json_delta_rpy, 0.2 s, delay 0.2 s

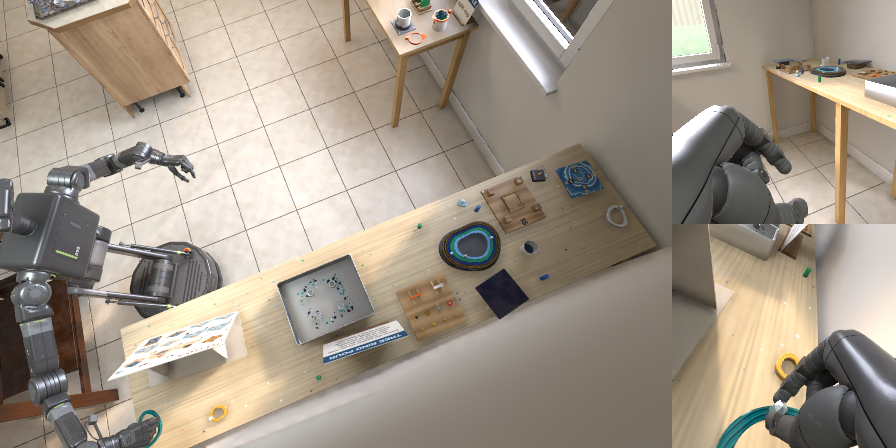R 441 -636 158, 5 23 -97, 97 23 11, 0, tips 15 37 124, 16 58 125, 6 44 64, -10 41 57, -21 41 52. L 421 329 176, 49 -49 -72, -87 -28 -40, 13, tips 15 -27 125, 15 -67 126, 7 -43 74, -10 -41 66, -21 -39 59. Base. Camera 1200 -386 1588, -8 33 -94, 100 3 -7

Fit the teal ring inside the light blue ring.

{"right": {"position": {"x": -0.8, "y": -0.1, "z": 42.6}, "rotation": {"roll": -2.1, "pitch": -2.8, "yaw": 0.0}}, "left": {"grip": 0.13}}
